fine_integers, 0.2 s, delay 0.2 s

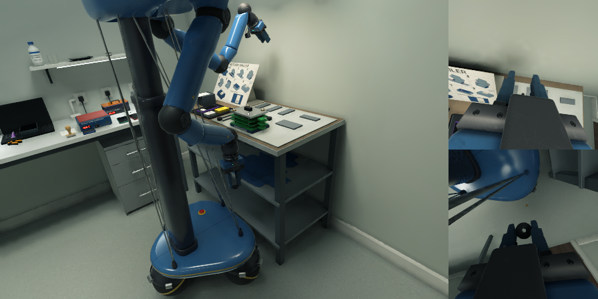R 97 -225 665, -2 -7 -100, 98 -22 0, 30. L 723 209 1199, 68 0 -73, 0 -100 0, 33. Base. Camera -429 -992 1296, 48 76 -44, 81 -58 -10
9693,-22517,66494,24146,19371,-895,3034,72301,20864,119897,-29217,15,-11463,3328,0,0,0

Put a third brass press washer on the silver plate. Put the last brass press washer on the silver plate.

14097,-20688,74600,26009,17116,-644,1975,72225,21021,119931,-29225,6,-11474,3328,-12,47,9
